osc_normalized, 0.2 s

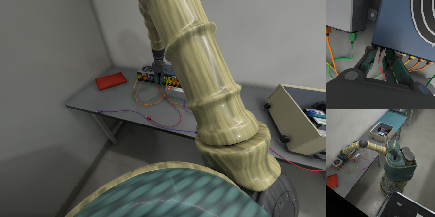R 803 -347 57, -1 1 -100, -68 -73 0, 22. Base. Head -27 46. Camera 122 -37 527, 61 -31 -72, -45 -89 0

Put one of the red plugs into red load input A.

[0.002, 0.000, 0.000, 0.003, 0.005, 0.001, 0.51, 0.000, 0.000, 0.000, 0.000, 0.000]
